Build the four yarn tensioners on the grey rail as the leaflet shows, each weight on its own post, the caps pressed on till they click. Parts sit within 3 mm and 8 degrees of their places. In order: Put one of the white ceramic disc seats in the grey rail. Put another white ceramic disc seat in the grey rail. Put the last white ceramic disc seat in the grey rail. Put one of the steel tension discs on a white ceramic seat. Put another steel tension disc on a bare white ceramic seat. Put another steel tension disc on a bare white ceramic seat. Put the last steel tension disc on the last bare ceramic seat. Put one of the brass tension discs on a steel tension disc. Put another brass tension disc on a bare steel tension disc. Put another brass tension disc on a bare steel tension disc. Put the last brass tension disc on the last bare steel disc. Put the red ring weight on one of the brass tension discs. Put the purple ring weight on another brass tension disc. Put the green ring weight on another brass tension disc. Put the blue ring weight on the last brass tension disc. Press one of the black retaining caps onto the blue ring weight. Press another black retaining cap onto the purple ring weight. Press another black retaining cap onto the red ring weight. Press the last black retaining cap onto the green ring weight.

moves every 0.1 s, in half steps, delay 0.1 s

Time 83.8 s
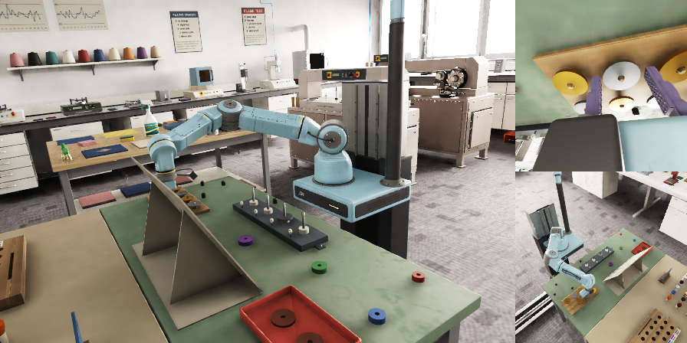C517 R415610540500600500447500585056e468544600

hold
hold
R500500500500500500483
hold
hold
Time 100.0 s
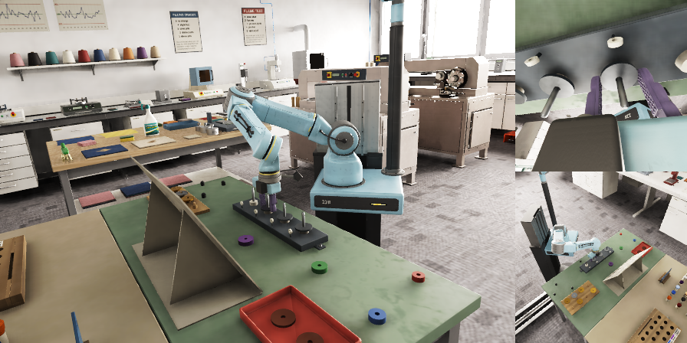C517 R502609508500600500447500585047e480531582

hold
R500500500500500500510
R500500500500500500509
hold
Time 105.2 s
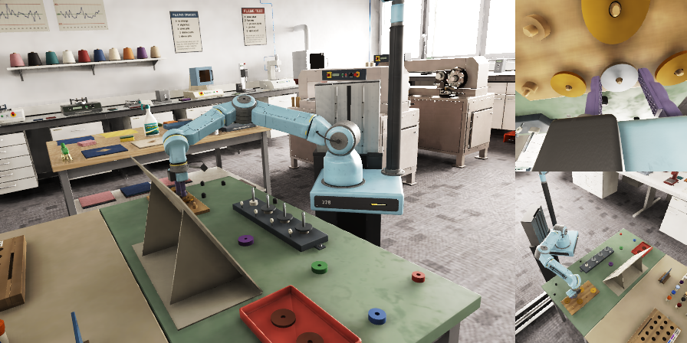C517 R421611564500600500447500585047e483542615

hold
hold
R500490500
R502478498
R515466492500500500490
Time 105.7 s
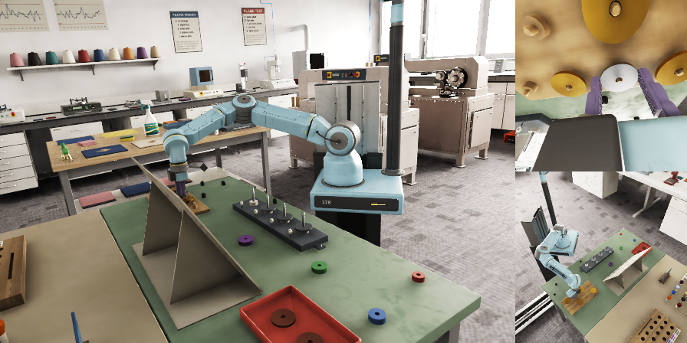C517 R421610564500600500447500585047e483541615

R532462484
R558464470e517468514
R577470459e520468516
R586474453e521466512
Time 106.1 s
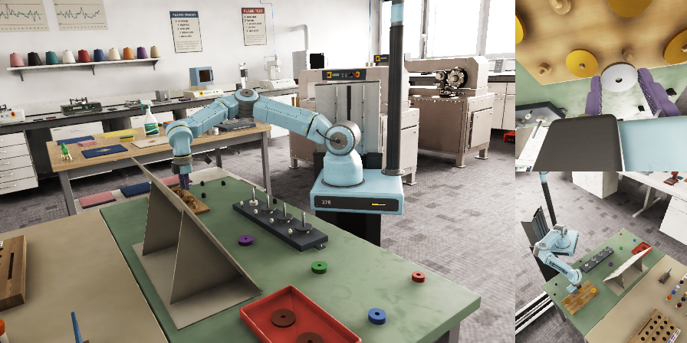C517 R428603560500600500447500585047e486535616

R588476454e517468506
R588478454e516470502
R590480452e512474497
R590480450e509476493
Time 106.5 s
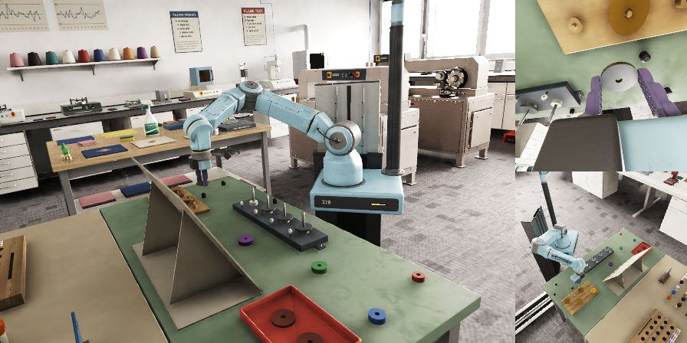C517 R447597550500600500447500585047e490528618

R588482452e507478489
R590484452e504480482
R590486452e501482478
R590490450e497486473
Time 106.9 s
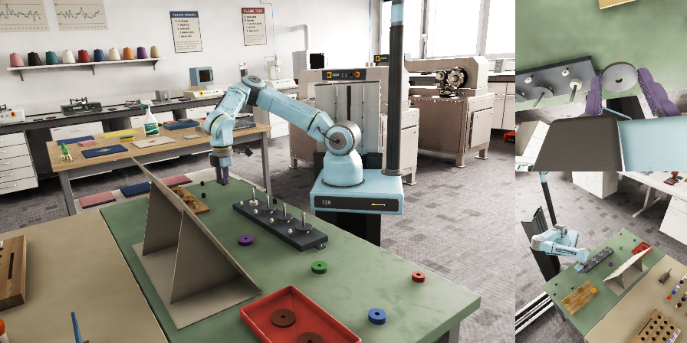C517 R467593540500600500447500585047e491523616

R586494452e494490467
R573500460
R556506470
R534510482
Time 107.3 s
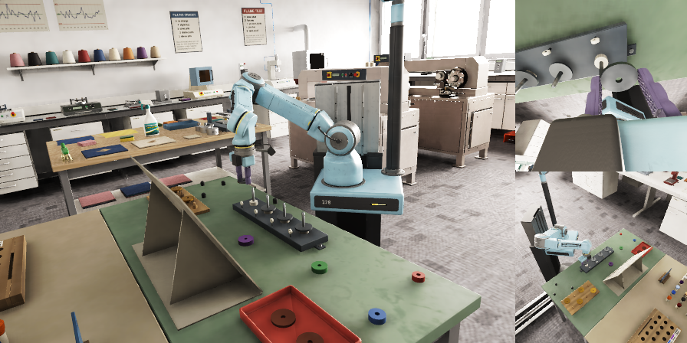C517 R486592530500600500447500585047e490520609

R515510492
R504508496
R500506498
R500504500
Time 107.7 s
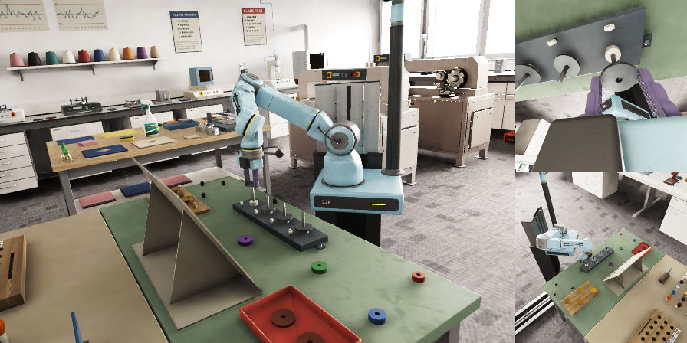C517 R490594528500600500447500585047e489521606

hold
hold
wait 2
R500504500
R500508498
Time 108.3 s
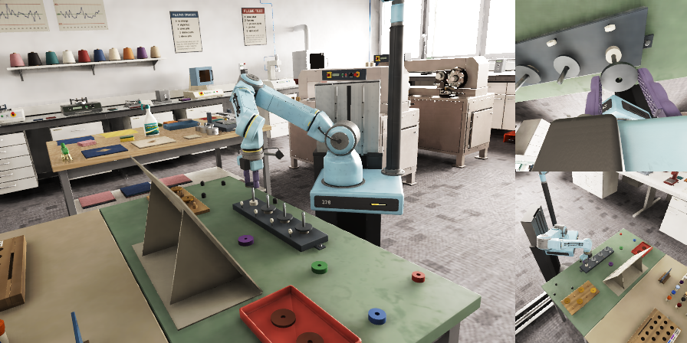C517 R490595528500600500447500585047e489521606

R498512498
R500518500
R500530500
R500540500
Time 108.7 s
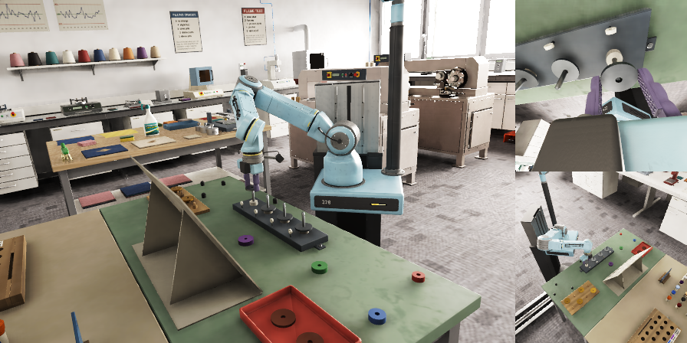C517 R490598527500600500447500585047e488522606

R500544500e483532494
R502540500
R500528500
R500514500
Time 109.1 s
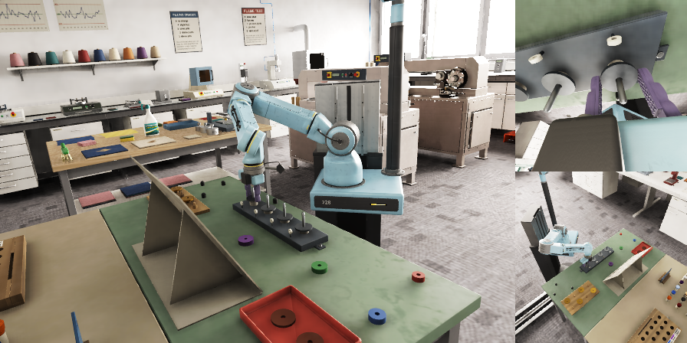C517 R490608527500600500447500585047e484529604

R500506500
R500502500
hold
hold
R500500500500500500510
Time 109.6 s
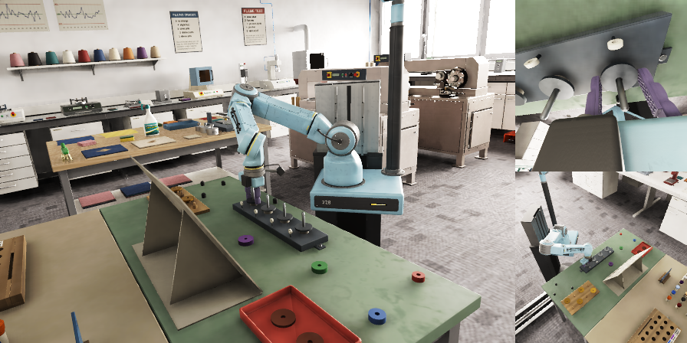C517 R490609527500600500447500585047e484530604

R500500500500500500509
hold
hold
R500498498
R502498496
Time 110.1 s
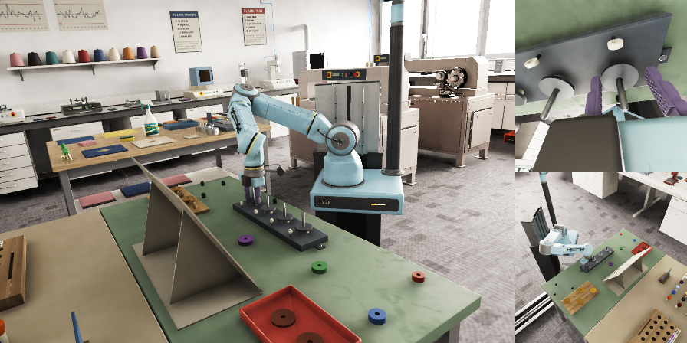C517 R490609527500600500447500585056e484530604

R502486496
R502468498
R496446504
R483428510
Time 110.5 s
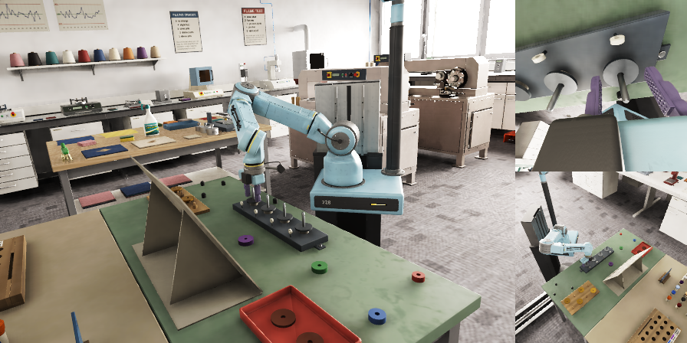C517 R491605527500600500447500585056e485527604

R461436526e528468535
R436466545e521490547
R417490559e517502548
R412502562e513508544
